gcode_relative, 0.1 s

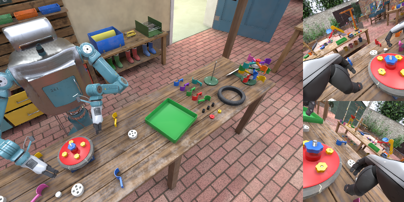R 559 -231 105, -4 19 -98, 95 32 2, 40, tips 15 19 124, 24 74 125, 6 74 125. L 518 51 174, -4 -30 -95, -99 14 0, 20, tips 15 -22 125, 15 -71 126, 6 -43 74. Base. Camera 1154 19 946, -58 38 -72, 59 81 -4

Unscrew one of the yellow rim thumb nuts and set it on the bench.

T1 G91 G1 X-12.6 Y4.7 Z9.2 A1.7 B0.8 C-2.9 S40.3
T2 G91 G1 X0.0 Y0.0 Z0.0 A0.0 B0.0 C0.0 S20.2
